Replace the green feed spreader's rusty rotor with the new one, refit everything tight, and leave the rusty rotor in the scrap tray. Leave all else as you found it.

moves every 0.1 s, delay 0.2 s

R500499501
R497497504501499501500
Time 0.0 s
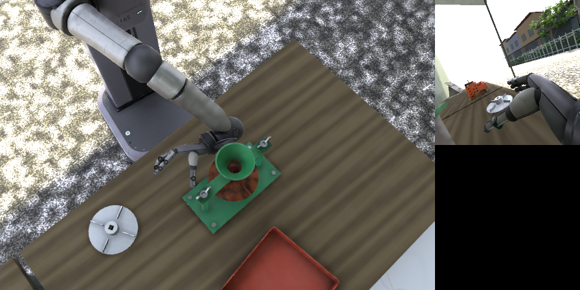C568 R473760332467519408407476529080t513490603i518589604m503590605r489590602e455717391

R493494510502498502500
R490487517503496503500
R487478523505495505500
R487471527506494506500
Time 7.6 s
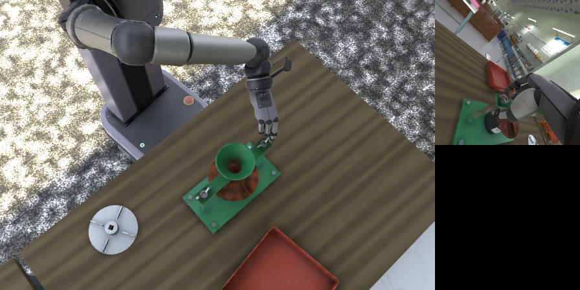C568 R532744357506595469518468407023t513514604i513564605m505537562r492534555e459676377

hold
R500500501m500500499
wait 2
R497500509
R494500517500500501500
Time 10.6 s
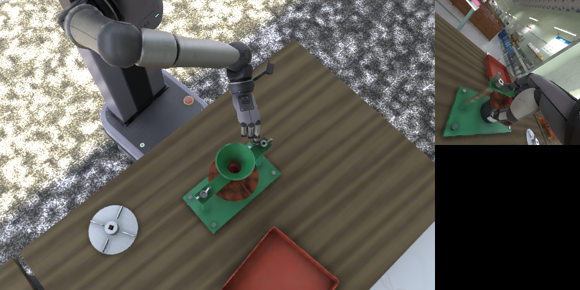C568 R522747356506595470519469407028t513510605i513564606m505537562r492534556e452674373

R528500515i500505500
R520499526e518507511
R505499531i501503500
R491499531
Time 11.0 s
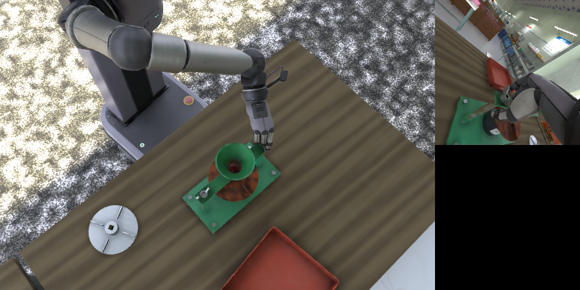C568 R531747353505595470518469407029t513510605i511567605m505537562r492534556e458678375

R477499522
R469498510i501495500
R469499494i501493500
R474499481i500493499
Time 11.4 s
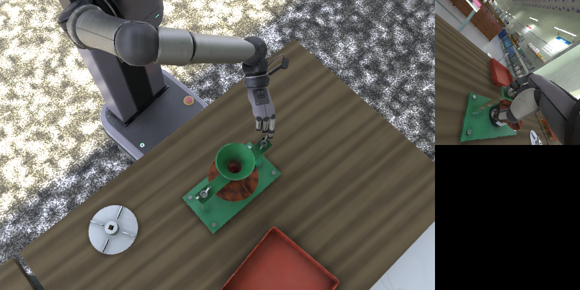C568 R530747362506595470519469407033t513510605i512574605m505537562r492534556e459677377

R488499472i499497499
R504499470
R520500477i498502500
R529500488i499503501
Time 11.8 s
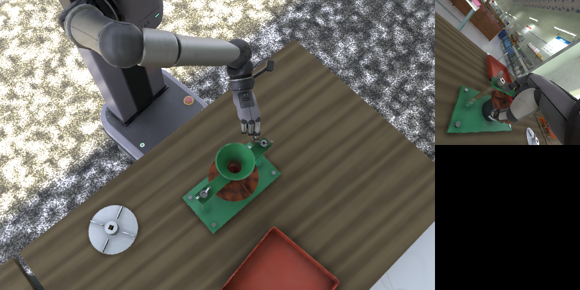C568 R522746358506595470519469407028t513510605i514565605m505537562r492534556e452674373

R531500504i499504501
R527499517i500504501
R515500528i501503500
R502499533i501502500
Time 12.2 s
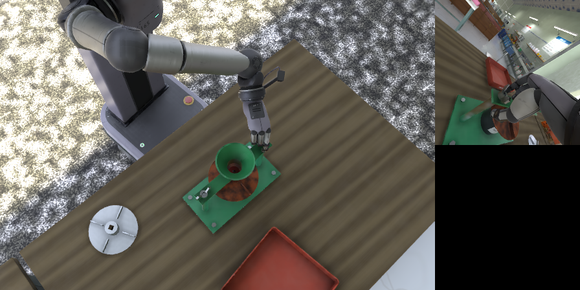C568 R529746352505595470518469407029t513510605i512566605m505537562r492534556e456677374

R486499529
R474498520i502497500
R469498505i501494500
R469499491i500493500
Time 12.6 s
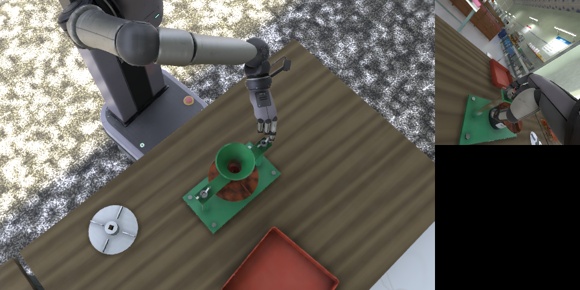C568 R532747361506595470518469407033t513510605i512574605m505537562r492534556e460677377

R479499478i499494500
R491499470i499497500
R508500472
R522500479i499502500
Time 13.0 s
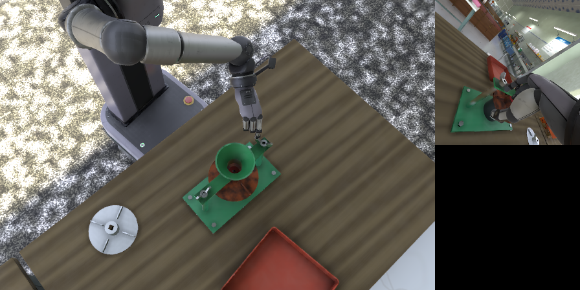C568 R523746360506595470519469407029t513510605i514567605m505537562r492534556e453674374

R530500493
R532499507i499504500
R524499521i500504500
R513499530i501504500
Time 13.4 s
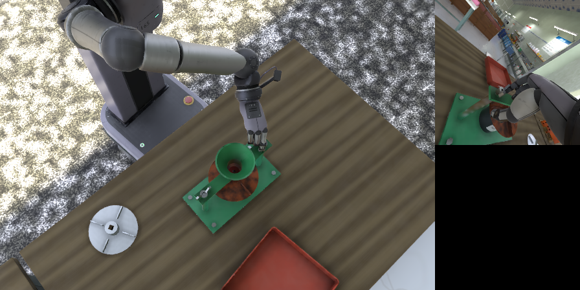C568 R527746352505595470518469407028t513510605i512565605m505537562r492534556e455676373

R497499532
R482499528
R472499515i501497501
R467499502i501495501
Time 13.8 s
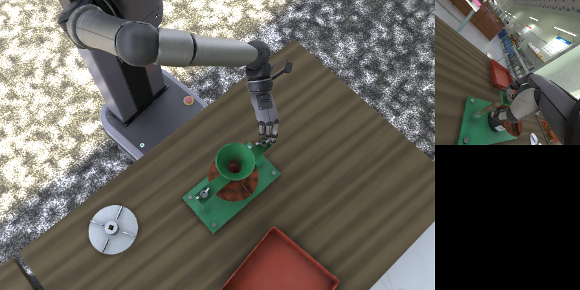C568 R533746359505595470518469407032t513510605i512573605m505537562r492534556e460677378

R472499486i500493501e476494484
R482498475i500497500
R498499471i499499500
R512499474
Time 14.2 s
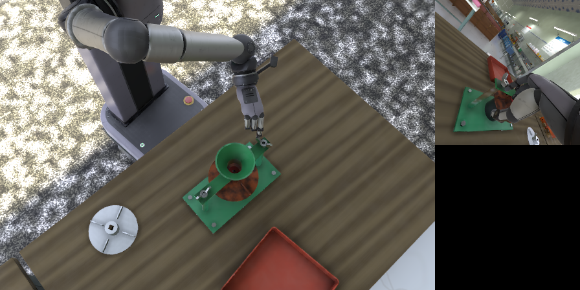C568 R523746361506595470519469407030t513510605i513569606m505537562r492534556e454673375

R522500485
R525499495
R523499505
R518499511
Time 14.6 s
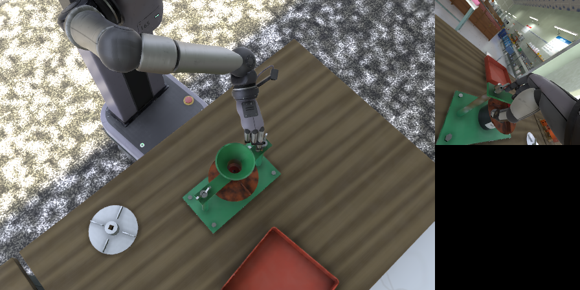C568 R525746352506595470519469407030t513510605i512568606m505537562r492534556e453676372

R512499515
R507499514
R502499510
R500499506
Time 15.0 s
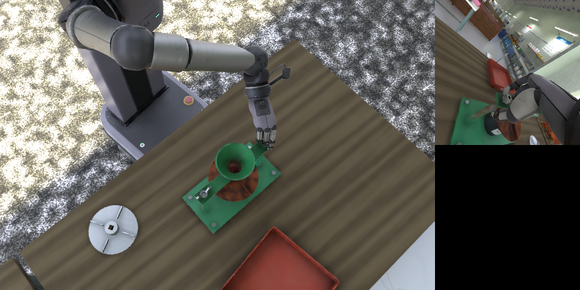C568 R532746355505595470519469407030t513510605i512568606m505537562r492534556e458678375

R499499503
hold
hold
hold
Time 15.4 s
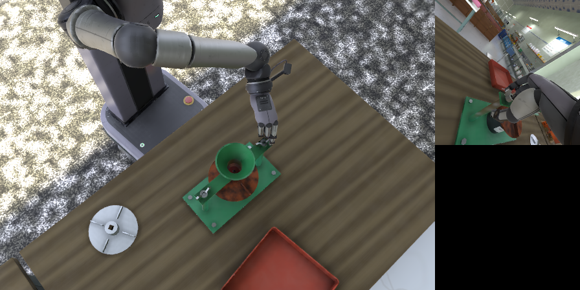C568 R533746357506595470519469407030t513510605i512568606m505537562r492534556e459678376

R499491497
R496482492
R489469486500498500500
R481460482500496500500
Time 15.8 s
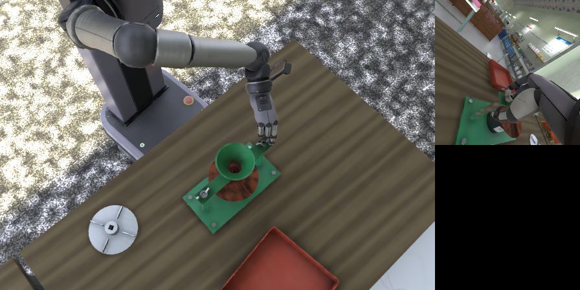C568 R532745357506595470519469407030t513510605i512568606m505537562r492534556e459677376

R471454477500493500500
R463454472500492500500
R458456468500491500500
R456458467500491500500
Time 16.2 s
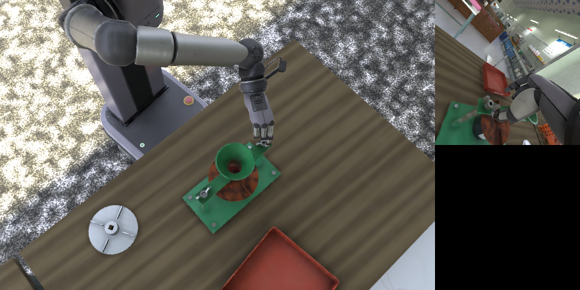C568 R527733351507595470522469407030t513510605i512568606m505537562r492534556e449671373

R453465465500490500500
R451475464500488500500e429512482
R453499464500487500500
R458523468500487500500
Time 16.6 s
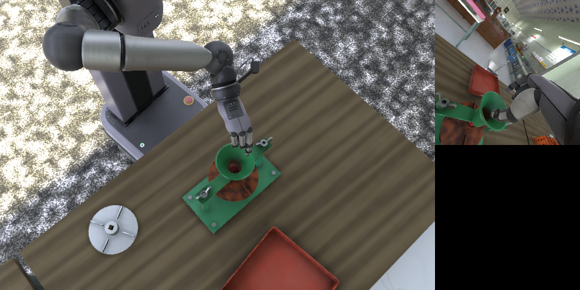C568 R513719339510595471532469410030t513510605i512568606m505537562r492534556e426667367

R467545475500489500500
R475556482500490500500
R482558487500492500500
R487553491500494500500
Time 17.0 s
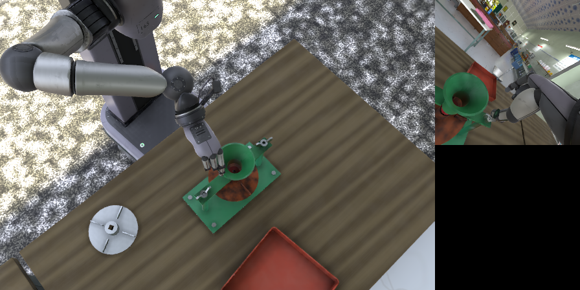C568 R498724327515595473545469416030t513510605i512568606m505537562r492534556e405676361

R492543495
R497532499e500515493
R500519501
hold
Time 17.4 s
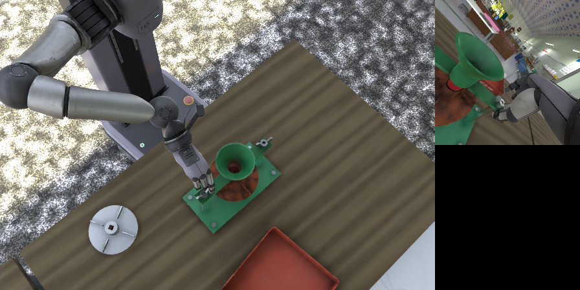C568 R492742323517595474552469420030t513510605i512568606m505537562r492534556e400686357

hold
hold
hold
hold
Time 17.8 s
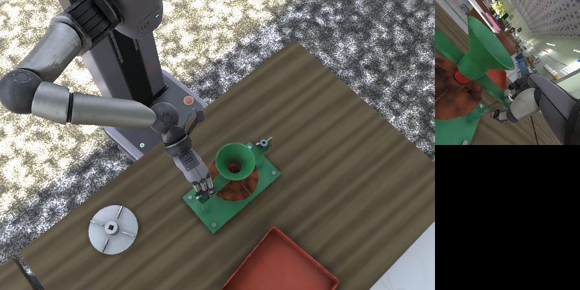C568 R492747323517595474552469420030t513510605i512568606m505537562r492534556e401688355

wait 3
R498498510
R495498517499499500500
R491499518
R489499514i501498499
R486499509
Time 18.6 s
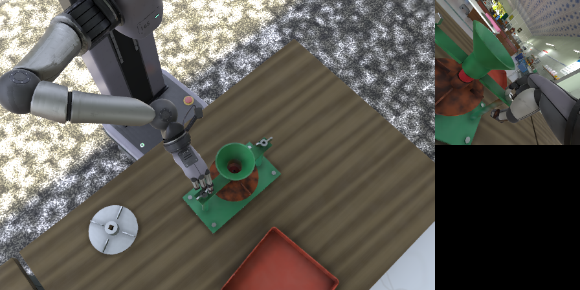C568 R491747326517595474552469420031t513510605i512571606m505537562r492534556e400688356

R483499504i501496499
R480498496i500495500
R479499488
R486499478i499495500
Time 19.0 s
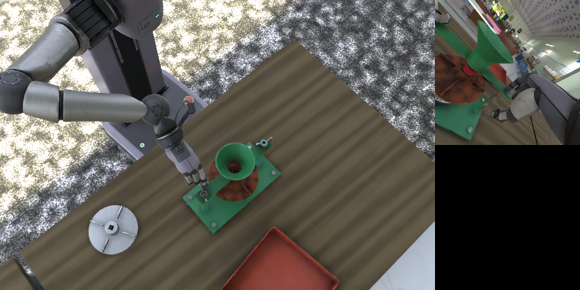C568 R487747328517595474553469421031t513510605i514571605m505537562r492534556e394690356

R496499470
R512499472
R525500481i499501500
R532500498i499503500e536481494
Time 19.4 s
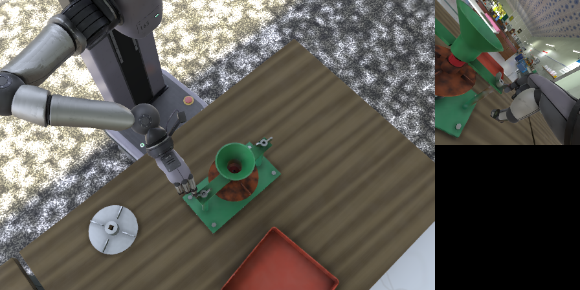C568 R482746321517595474553469421028t513510605i513565605m505537562r492534556e389694357

R532500513i499504500e533486495
R521500526i500504500
R508499532i500504501
R492499531i501502501
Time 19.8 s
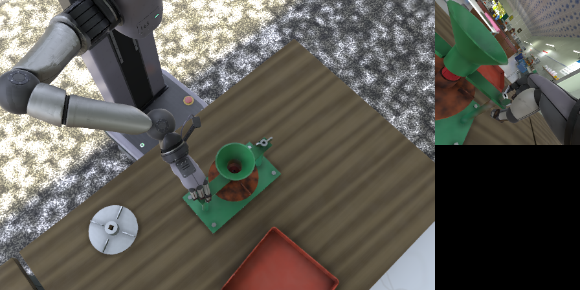C568 R492747320517595474552469421029t513510605i511567605m505537562r492534556e399689356

R479498524
R470499509i502497500
R469499494i502495500
R477499481
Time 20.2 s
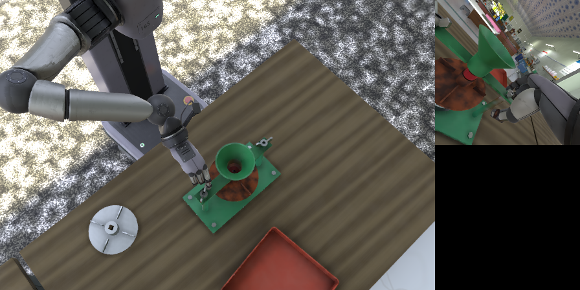C568 R489747329517595474552469421032t513510605i512573606m505537562r492534556e398688356

R488499472i499495500
R504500470i499498499
R519500475i499500499e524488494
R530500489i499501500
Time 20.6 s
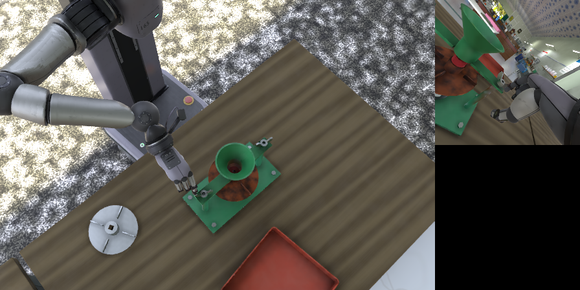C568 R482746322518595474553469421029t513510605i514566606m505537562r492534556e388694357

R534500504i499503500
R527499519i499504500
R516499529
R500499532i500503500
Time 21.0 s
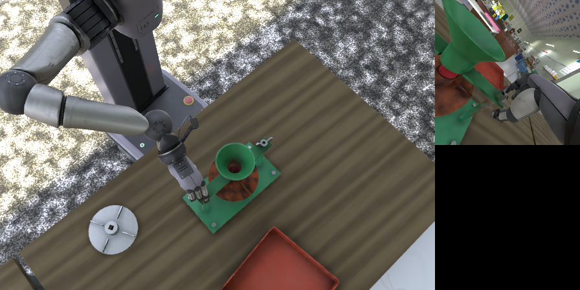C568 R491746319517595474552469421029t513510605i512566605m505537562r492534556e398689356

R486499529
R474499517i501499501
R469499504i502497501
R472499488i501495501
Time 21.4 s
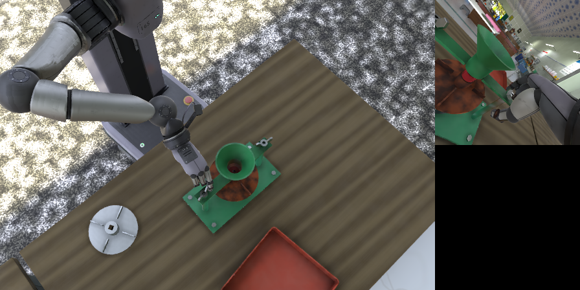C568 R490746328517595474552469421032t513510605i511573605m505537562r492534556e399687356

R481499477i500493500e477520503
R496499470e498507499
R511499471i499498499
R524500481i499501500
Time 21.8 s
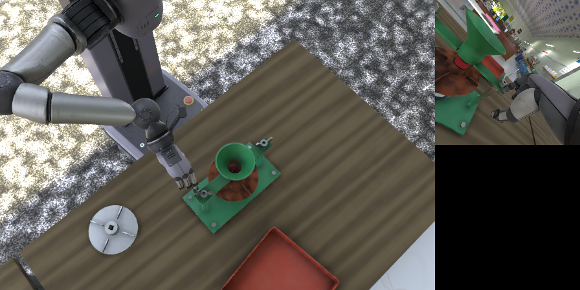C568 R482746324518595474553469421029t513510605i514567606m505537562r492534556e388694357

R532500494
R531500511i500504500
R524499524i500504500
R509500531i500504500
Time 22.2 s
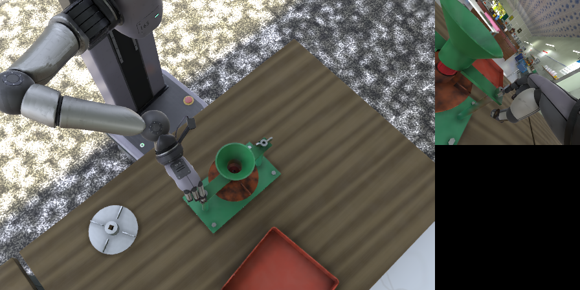C568 R489746318517595474552469421028t513510605i512565605m505537562r492534556e396690356

R494499532
R479499524i501500500
R471498512
R470499496i501496500e463525505
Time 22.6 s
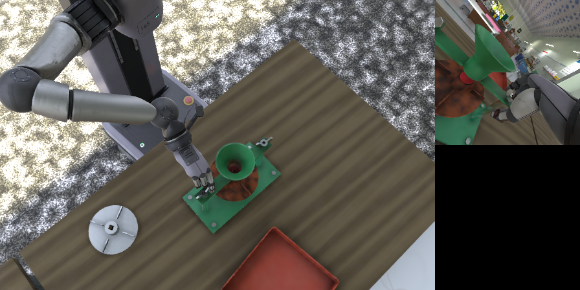C568 R492746327517595474552469421032t513510605i512572605m505537562r492534556e401687356

R475499483i500494500e469525504
R487499473e486513502
R501499469i499497500e504498499
R518500475e523486495
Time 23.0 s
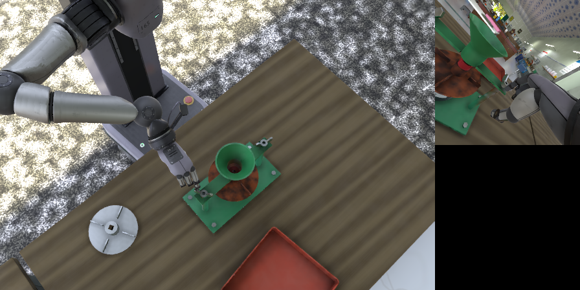C568 R483746327518595474553469421030t513510605i514569605m505537562r492534556e389693357

R529500486i499501500e534480494
R533500502i499503500e536482494
R530499517
R518499528i500504500
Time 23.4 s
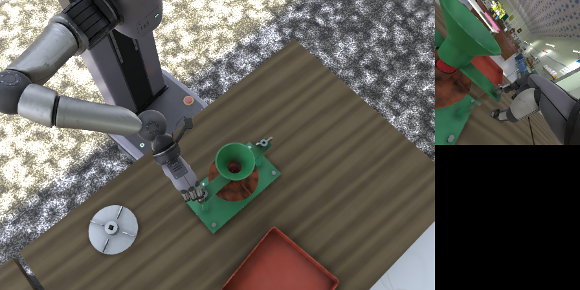C568 R488746318517595474552469421028t513510605i512565605m505537562r492534556e394691356

R504499533i501503500
R487499529
R475499520
R469499504
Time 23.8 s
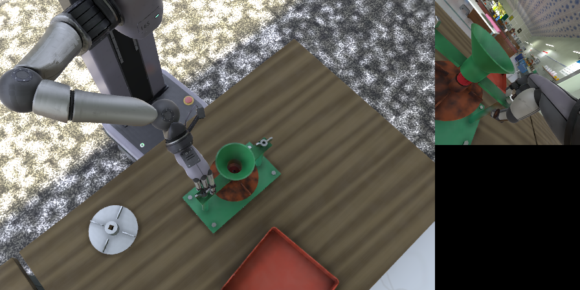C568 R493746326517595474552469421031t513510605i512571605m505537562r492534556e401687356

R470499490i501496500
R481499478
R494499471i500499500
R510499472e511494497
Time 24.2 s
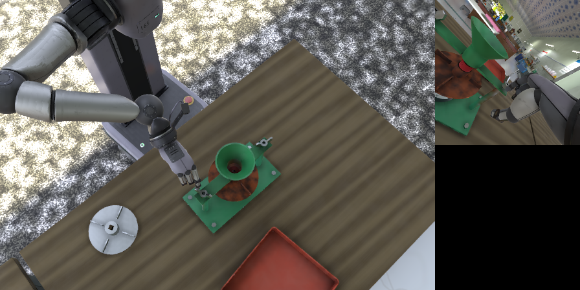C568 R483746327518595474552469421030t513510605i513569605m505537562r492534556e391692357

R521499479e526485495
R527499493e531484494
R527500505e530486495
R521499513500500500500
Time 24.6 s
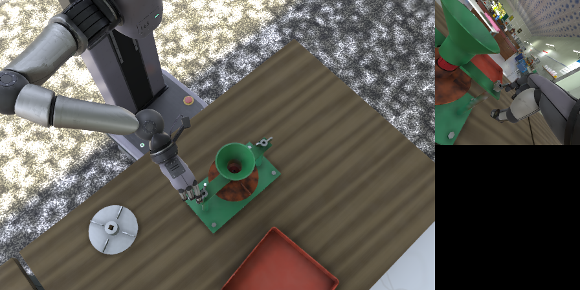C568 R486746318517595474552469421030t513510605i513569605m505537562r492534556e392692357

R514499517
R507499517
R502499516
R499499511
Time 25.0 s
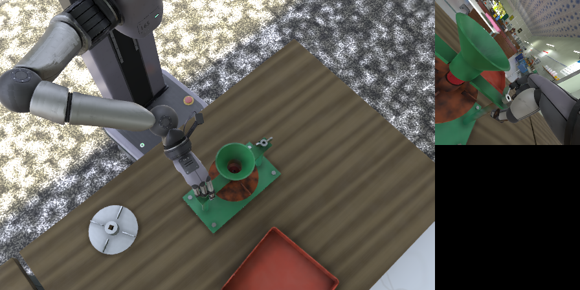C568 R493746322517595474552469421030t513510605i513569605m505537562r492534556e400687356

R498499506
hold
hold
hold
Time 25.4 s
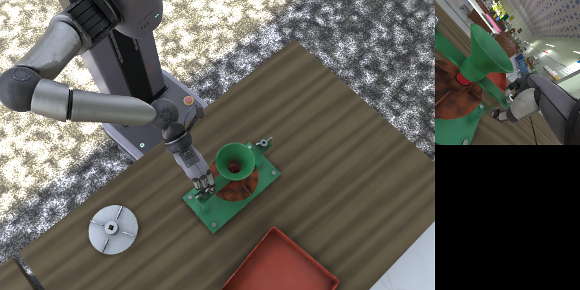C568 R493746325517595474552469421030t513510605i513569605m505537562r492534556e401687356

R500491497t500496500i500504500
R500483493t500487500i500513500
R500476493t500484500i500515500
R501474497i500511499
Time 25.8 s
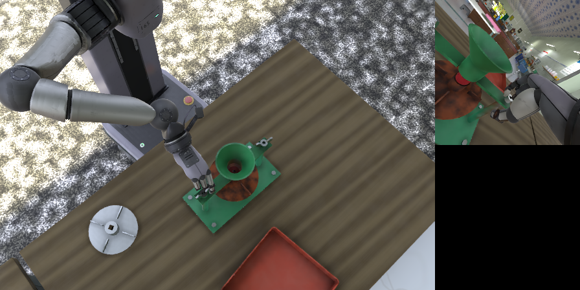C568 R492744324517595474553469421033t513508605i513571605m505537562r492534556e400686356

R501481500
R501489501i500502500
hold
hold
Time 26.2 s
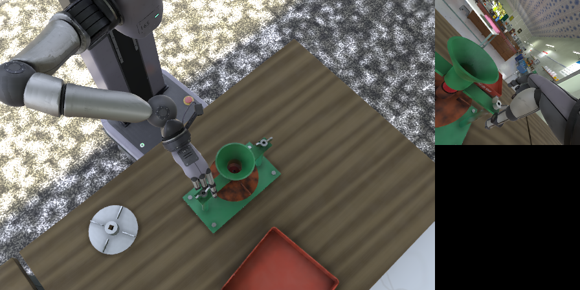C568 R492737323517595474553469421055t513493604i513585605m505537562r492534556e399684358

hold
R500499501
Rm500500501
Rt500499500i502501500m500501510
Rt500498500i505502500m499510528
Rt500497499i506503499m499535539
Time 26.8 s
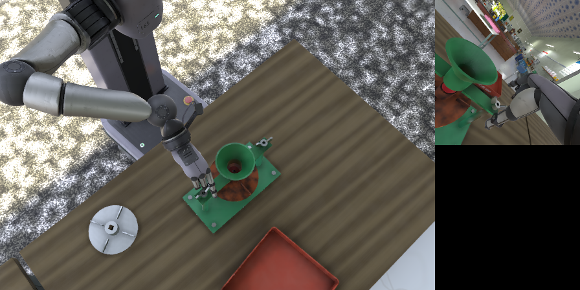C568 R492737323517595474553469421055t513493604i513586605m505536563r492534556e399684358

Rt500497499i505503499m500546531
Rm501537515
Rm501524502
hold
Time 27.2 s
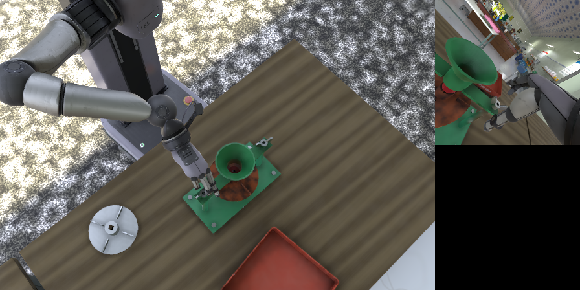C568 R492737323517595474553469421077t513490603i519586605m504574605r492534556e399684358

hold
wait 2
Rt500502501i501500500m500499500
R500499499503500502500t500513501i500492500m500491500
R500499496506500504500t500516501i500490500m500488500
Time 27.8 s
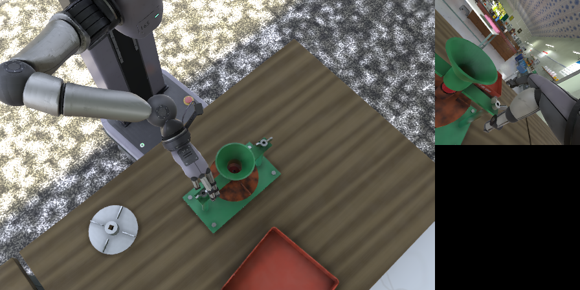C568 R492737323517595474553469421080t513490603i520586605m505590605r492534556e399684358

R500499493509500506500t500511500i500491499m500488500
R500499491512500508500i500491499m500488500
R500500490514500509500t500502498i500489500m500488500
R500502490515500510500t500502498i500488500m500488500
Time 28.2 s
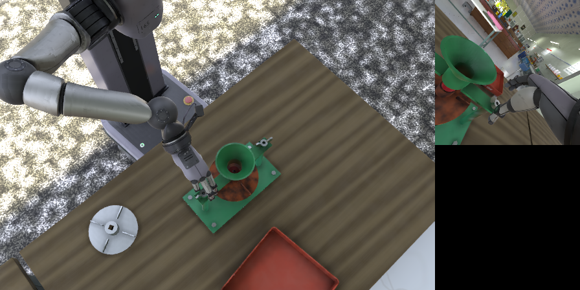C568 R492737321513597480554476419061t512503606i520576605m505578605r492534556e400682358

R500509492512500508500t500510500i500495500m500490500
R500515495509500506500t500512500i500495500m500495500
R500518497t500503500i500498500
R500518499t501515497i499489498m500492497r500500498
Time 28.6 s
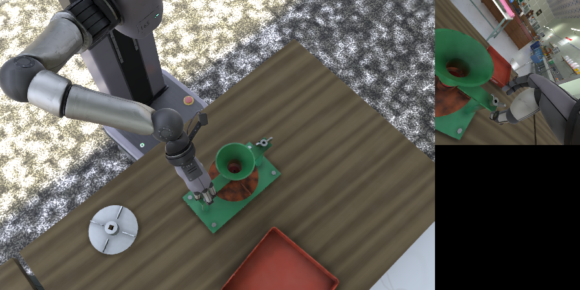C568 R492738318503600496555495417043t513508604i520564605m505564605r492534556e405680358

R500513501t500504500i500498500m500498500r500499500
Rt500503500i500499500m500499500
Ri501503501m500503501r500500501
hold
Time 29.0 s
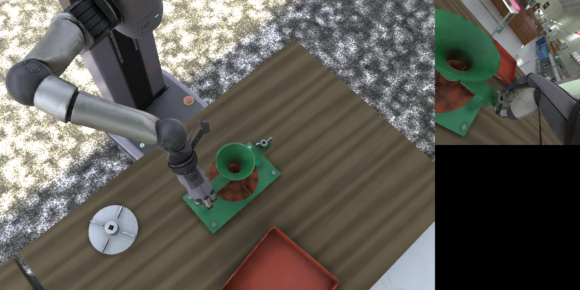C568 R491744317500600500555500416023t513521604i519557604m505557604r492534555e407682357

Rt500499500
Ri500501500
Rt500508500i500495500m500492500
Rt500510500m500489500
Rt500505500i500495500m500496500
Rt500503500i500495500m500496500
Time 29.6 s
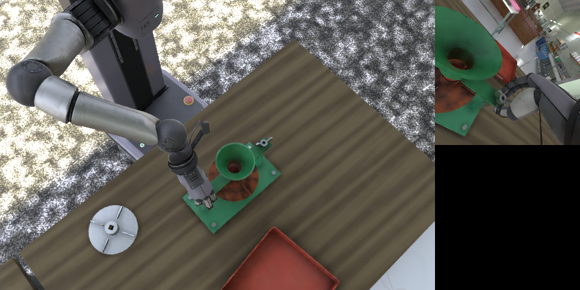C568 R491745318500600500555500417026t513520604i520559605m505559605r492534556e408682357

Rt500499500m501500500
Rt500503499i499499499m500498499r500500499
Rt501508498i499498499m500496499r500500497
Rt501510497i499497498m500496498
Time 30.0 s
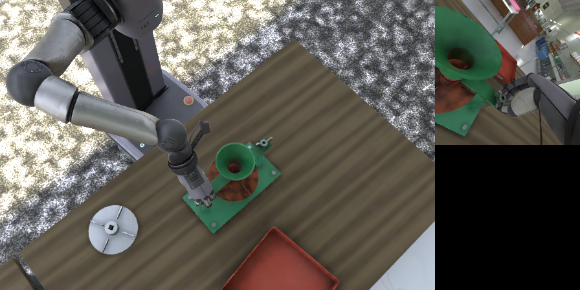C568 R491745318500600500555500417014t513525605i520553606m505552605r492534556e408682357

R500496501i500496499m500495499
R500492501i500495499m500495498r500500498
R496488502500501500500t500506499i500496500m500496499r500500498
R488488503500502500500i499496499r500500498
